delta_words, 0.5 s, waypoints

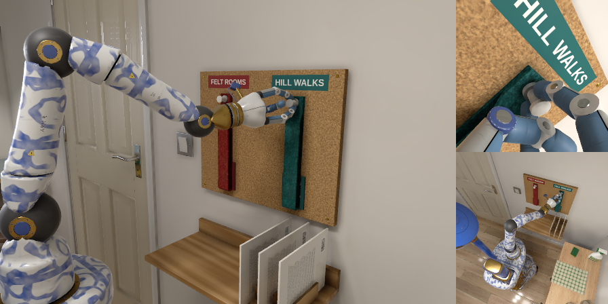R 157 62 894, 89 -13 44, 38 -30 -87, 20, tips 0 28 102, 12 3 149, -13 4 149. Base. Camera 554, 0 21 98, 100 0 0

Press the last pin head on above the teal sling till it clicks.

R right 7 away 8 close 15t500500500i487498494m513498495 B500500500
